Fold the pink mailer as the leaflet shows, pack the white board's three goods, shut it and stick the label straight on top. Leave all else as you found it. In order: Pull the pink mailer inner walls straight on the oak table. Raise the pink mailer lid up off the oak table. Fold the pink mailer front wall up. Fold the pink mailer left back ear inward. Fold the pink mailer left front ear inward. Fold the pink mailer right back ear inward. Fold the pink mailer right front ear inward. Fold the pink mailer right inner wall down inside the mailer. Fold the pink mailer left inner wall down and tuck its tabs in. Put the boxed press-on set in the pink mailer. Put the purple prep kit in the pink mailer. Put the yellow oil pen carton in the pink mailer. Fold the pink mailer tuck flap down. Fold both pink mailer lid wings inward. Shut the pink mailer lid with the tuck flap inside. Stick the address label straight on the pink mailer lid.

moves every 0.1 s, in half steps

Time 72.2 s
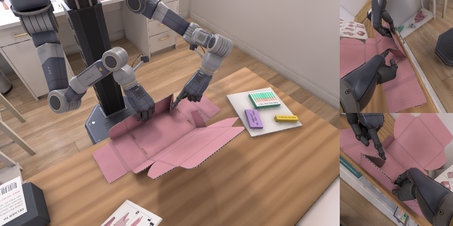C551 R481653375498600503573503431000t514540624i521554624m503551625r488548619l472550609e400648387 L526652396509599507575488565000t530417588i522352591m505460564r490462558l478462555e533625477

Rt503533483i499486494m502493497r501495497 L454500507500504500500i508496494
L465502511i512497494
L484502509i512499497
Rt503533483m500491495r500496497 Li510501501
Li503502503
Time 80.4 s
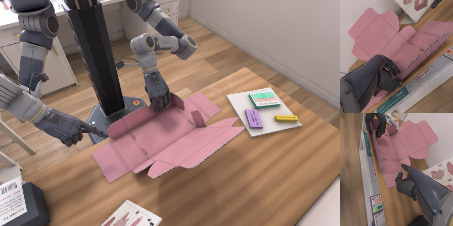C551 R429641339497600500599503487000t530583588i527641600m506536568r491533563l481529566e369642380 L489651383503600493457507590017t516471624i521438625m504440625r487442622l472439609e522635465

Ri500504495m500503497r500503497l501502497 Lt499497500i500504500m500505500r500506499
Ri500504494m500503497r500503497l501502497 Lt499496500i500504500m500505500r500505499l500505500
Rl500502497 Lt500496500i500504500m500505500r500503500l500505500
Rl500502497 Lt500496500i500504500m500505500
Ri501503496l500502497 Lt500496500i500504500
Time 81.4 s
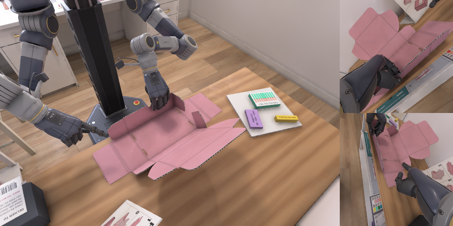C551 R429641339497600500599503487000t530583588i527645596m506540564r491537559l480535556e369642380 L489651383503600493457507590000t515463624i521447625m504450625r487451622l472450610e522635465

Rl500502498 Lt504467482i498518491
Lt504467483i497520491m501512494
Lt502468483
Li497520490r501506497
hold
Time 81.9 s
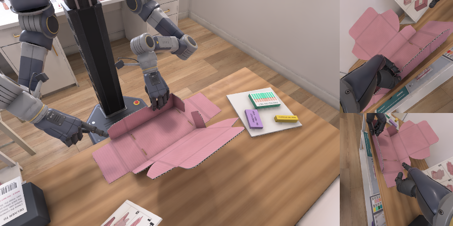C551 R429641339497600500599503487000t530583588i527645596m506540564r491537559l479538554e369642380 L489651383503600493457508590000t516461623i521448625m502451625r487453622l473451609e522635465

hold
L508500494508504506500
L514500488516508513500
L511506491t503467482r502503498
L503514497505500503500
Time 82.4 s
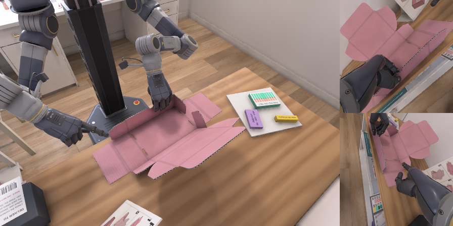C551 R429641339497600500599503487000t530583588i527645595m506540564r491537559l479538554e369642380 L491651381498600500460499592000t515461623i520448625m502452625r487455621l473451609e523633464

L498514501
hold
L498514501500500500500m503511493r500502499
hold
hold
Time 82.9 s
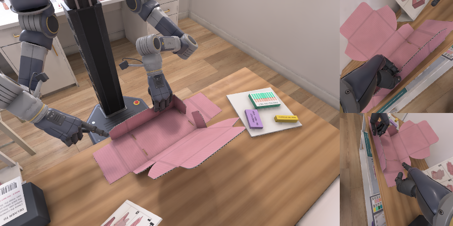C551 R429641339497600500599503487000t530583588i527645595m506540564r491537559l479538554e369642380 L491651381497600500460499592000t516461623i520448625m504452625r488455621l473451609e522633464

R520516465501492504500
R540532430502484509500e523458462
R549540415501484510500 L498514501
R547538416498484510500i500501499
R546536422499484508500
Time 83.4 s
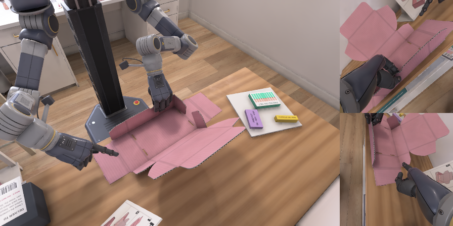C551 R438649322489599501599511499000t530583588i527645595m506540564r491537559l479538554e376632371 L491651381497600500460499592000t516461623i520448625m505451625r488455621l473451609e522634464

R549532425498486507500
R555528435497490503500
R563522447
R561520470497498500500i500499501
R554524502497496500500
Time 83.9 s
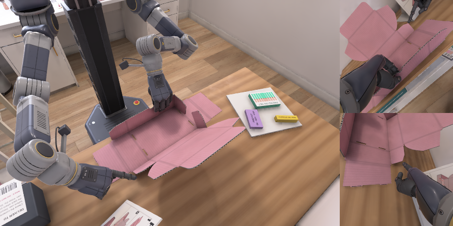C551 R453656306486599500599514507000t530583588i527646595m506540564r491537559l479538554e396615365 L491651381497600500460499592000t516461623i520448625m505451625r488455621l473451609e522634464

R533518527i500499501
R502496540i500499502
R482476544500502500500i500497503
R477474548500504500500i501498502e457536508 Lt502467483m500511494r500501500
R484476553500504500500i502500499
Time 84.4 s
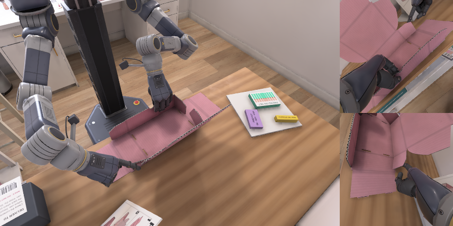C551 R454655316486599499599514506000t530583588i526642598m506540564r491537559l479538554e390624368 L491651381497600500460499592000t516461623i520448625m505451625r488454621l473451609e522634464

R494478558501506502500
R506484557501506502500i503502497
R518490555500506500500i502503497
R525494552500506500500i502503497
R537500547502504499500i501503498
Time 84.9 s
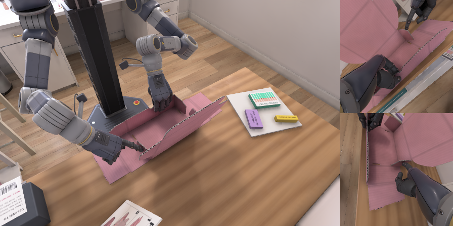C551 R456651331486599500599514500000t530583588i527644596m506540564r491537559l479538554e386632372 L491651381497600500460499592000t516461623i520448625m505451625r487454621l473451609e522634464

R547506537
R553510526500500500500i500499500
R553516513i500503496
R549520503i499504494
R540522495
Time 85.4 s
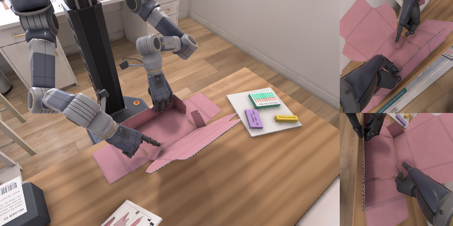C551 R470655337486599500599514499000t530583588i527646594m506540564r491537559l479538554e394633373 L491651381497600500460499592000t516461623i520448625m505451625r487454621l473451609e522634464

R532520491500500500500i499504494
R509506495i500504494 Lt501468483r501502499
R468480506i501504494
R435468510i502504494e451510497
R413478505
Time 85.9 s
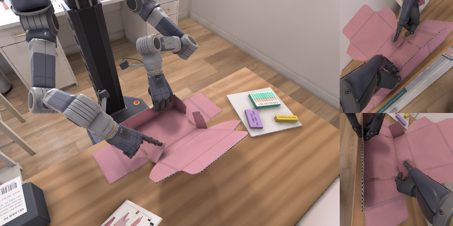C551 R467653337486599500599514499000t530583588i527650588m506540564r491537559l479538554e392633373 L491651381497600500460499592000t516461623i520448625m505451625r488454621l473451609e522634464

R402494502i500497504
R400502503501502502500i499494509
R400504506501506502500i499493510
R400502511500510500500
R399500517501514502500
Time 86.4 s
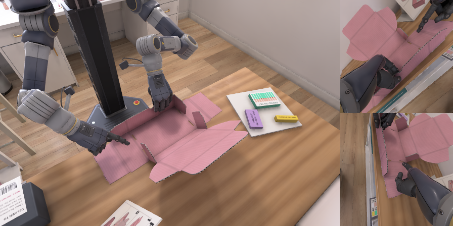C551 R440653338487599500599513495000t530583588i527644596m506540564r491537559l479538554e374642379 L491651381497600500460499592000t516461623i520448625m505451625r488454621l473451609e522634464

R400500518501516502500
R421500514501514502500
R462500508
R491500502
hold
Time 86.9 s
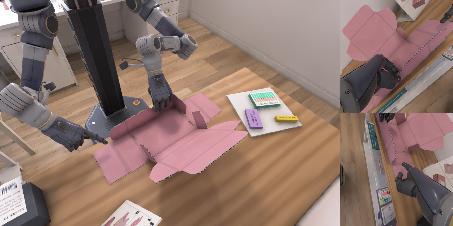C551 R424653342487599502598514485000t530583588i527644597m506540564r491537559l479538554e366647385 L491651381497600500460499592000t516461623i520448625m505451625r488454621l473451609e522634464

hold
hold
R481502540500504500500e463508521
R467506575500508500500e435514541
R489508574e447508534
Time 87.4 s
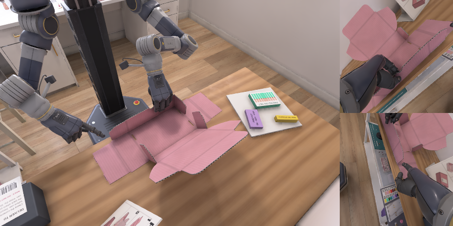C551 R419654352486599502597514482000t530583588i527644597m506540564r491537559l479538554e359649390 L491651381497600500460499592000t516461623i520448625m505451625r488454621l473451609e522633464

R524510553e482502513
R537508519501496502500e505496491
R535504486500490500500e513486476
R528500468500486500500
R523498462500486500500
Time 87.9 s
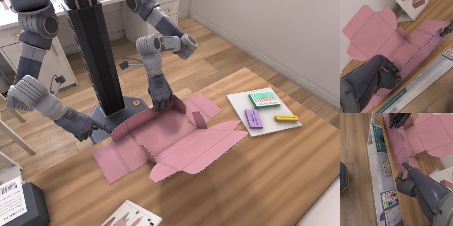C551 R428655351486599502598514490000t530583588i528643597m506540564r491537559l479538554e359646387 L491651381497600500460499592000t516461623i520448625m505451625r488454621l473451609e522633464

R525498461502482499500i499500499
R529498463499480498500i498502496
R531498466499480498500i497503495
R534498469500478500500i496504495
R538496473500478500500i496502498
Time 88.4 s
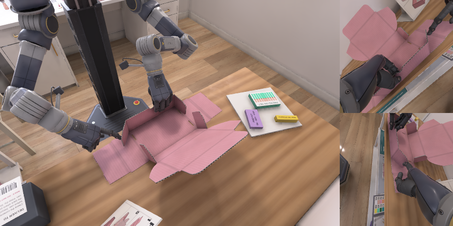C551 R436655341486599499598514510000t530583588i525645594m506540564r491537559l479538554e365638378 L491651381497600500460499591000t516461623i520448625m505451625r488454621l473451609e522633464

R540496479499476498500i497498504
R544496484499474498500i500496506
R548496489499472498500i504495507 Lt500468483r500501499
R553496495500466500500i507496505
R557496502500462500500i508500499
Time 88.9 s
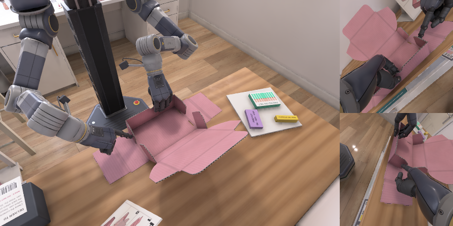C551 R450654337487599495591514538000t530583588i528639603m506540564r491537559l479538554e377630370 L491651381497600500460499591000t515461623i520448625m505451625r488454621l473451609e522633464

R558496514499462498500i507504495
R552498524499464498500i503505495
R534500537500476500500i497505495e526490497
R515500545500490500500i491505494
R502500543i489505494
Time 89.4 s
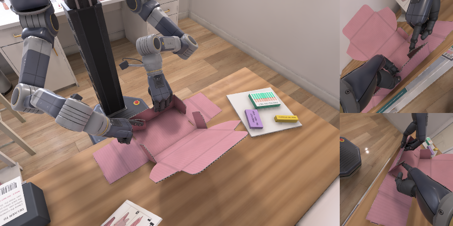C551 R460653346489599492581514557000t530583588i525644597m506540564r491537559l479538554e386626368 L491651381497600500460499591000t515461623i520448625m505451625r488454621l473451609e522633464

R496502535i490504494
R495502519i496504494
R498500507i506504495
Ri512503496
R500498494i512501498
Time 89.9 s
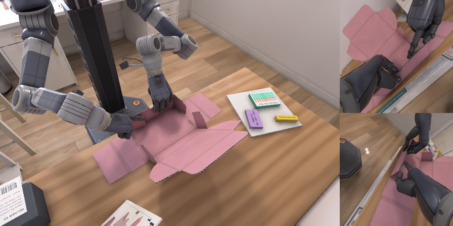C551 R459654349489599492581514557000t530583588i526649589m506540564r491537559l479538554e385629370 L491651381497600500460499591000t516461623i520448625m505451625r488454621l473451609e522633464

R497496466500502500500i512499501
R488492437500508500500i510495505
R463490434500526500500i504491511
R435492448500544500500i495493509
R415494477500550494500i491498503e419536521
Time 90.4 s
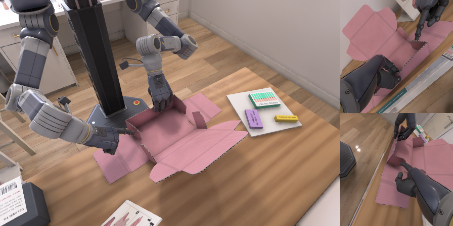C551 R448652335488599496592513536000t530583588i532641599m506540564r491537559l479538554e380627369 L491651381497600500460499591000t515461623i520448625m505451625r488454621l473451609e522633464

R407496505502550487500i493502499e404556541
R406496525503546482500i496502498
R412498529503542482500
R447498521502526490500
hold
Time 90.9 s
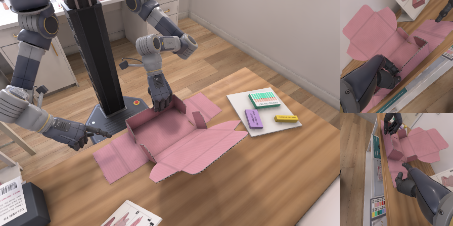C551 R429651341501600499600499502000t530583588i527643597m506540564r491537559l479538554e360643383 L491651381497600500460499591000t515461623i520448625m505451625r488454621l473451609e522634464

R500502500
hold
R501500502
hold
R484508516500502497500 L497506505503502500500
R456520537499504490500 L496494508
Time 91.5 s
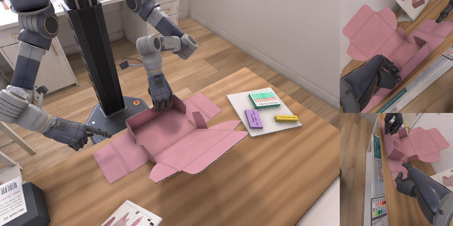C551 R427652342501600500600499502000t530583588i527643597m506540564r491537559l479538554e359644385 L491651381497600501460498592000t516461623i520448625m505451625r488454621l473451609e522633463

R439528552500506484500 L496484511500502500500t499468484m500512493r500501500
R437528556500508484500 L496474514
R445534546500506487500 L497470515500504500500
R459544529501504489500e502538574 L498470513
R476552512501502489500e508526556 L499472508500502500500
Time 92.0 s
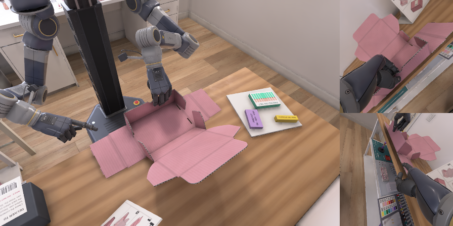C551 R413662354515599499599485496000t530583588i527643597m506540564r491537559l479538554e356659409 L490644384497600501462498593000t515461624i520448625m503451625r487454622l473451609e524631463

R490554498501500492500 L498474510500502500500
R496540495500500494500 L499480508500502500500e509484498
R499518498 L498490504e506492500
Le502496499
L500500503
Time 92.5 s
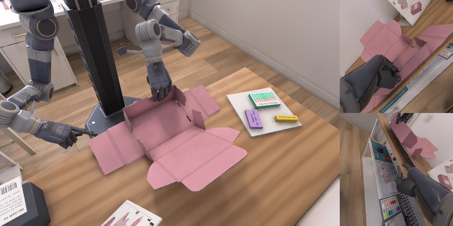C551 R412670353520598499598480496000t530583588i527643597m506540564r491537559l479538554e358662415 L490640385497600501463498593000t515461623i520447625m503451625r487454622l473451609e525628462

hold
R506498495
R520498483
R526498475
R528498474
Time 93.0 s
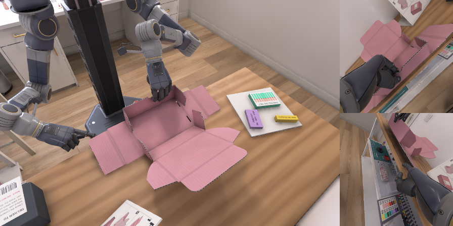C551 R415670349519598500598481496000t530583588i527643597m506540564r491537559l479538554e357660411 L490640385497600501463498593000t515461623i520447625m503451625r487454622l473451609e525628462

R526494475
R525490477499500496500
R520482480498498491500
R514474488498494486500i500501499
R510476494498494486500 L500508503
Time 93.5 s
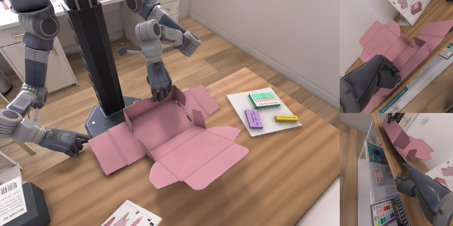C551 R421667343523597500597477497000t530583588i527643597m506540564r491537559l479538554e358657404 L490640385497600501463498593000t515461623i520447625m503451625r487454622l473451609e525628462

R509484498499494490500i500501499 L500524503503500503500
R510490499499494493500i500501499 L501536502
R510492499500494494500 L503538500504500502500
R508494501500494494500 L500538500504502502500
R508492501499494493500i501501498 L500538500504502502500
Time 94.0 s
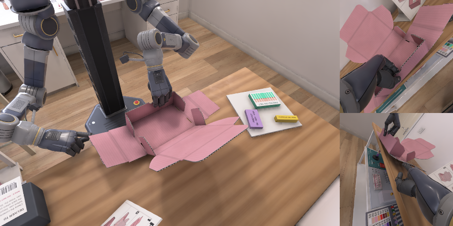C551 R424664342532595502595468504000t530583588i527643597m506540564r491537559l479538554e358656401 L490649385495600503464495593000t515461624i520447625m503451625r487454621l473451609e523633465

R514482501500492494500i501503496 L501528502504500502500
R525468502500486497500i501504494 L501516504
R533462501500482500500 Lt505467482i499519491m502510495r501503498
R533462501500482503500
R534462503500480503500i499501499
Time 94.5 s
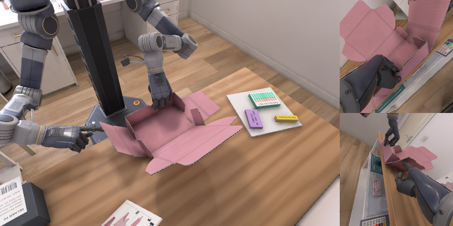C551 R431656342533594506593467516000t530583588i527645594m506540564r491537559l479538554e360651392 L490651385494600504464494593000t516461623i521447625m504451625r488455621l473451609e523634465

R536462506498478504500i499499502e510462450
R538462505497478505500i499496506
R538464505498478507500i499496506
R529474504500484506500i500497504
R514488504i501501499
